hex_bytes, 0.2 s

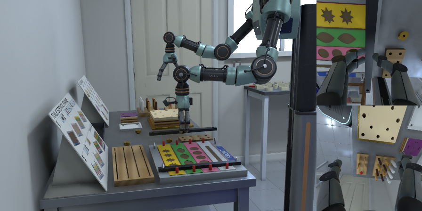R 68 198 1834, 0 100 0, -95 0 -32, 126, tips 0 -75 145, 12 74 146, -12 74 147. L 92 355 1248, 0 100 0, -13 0 99, 14, tips 0 16 145, 12 -15 146, -12 -15 146. Base. Camera 450, -1 20 98, 100 3 0

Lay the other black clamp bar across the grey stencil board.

8008008008008008000008008008008008008008008008007FC7B88B28137FD80DFFF800800800800800800800800800800800800
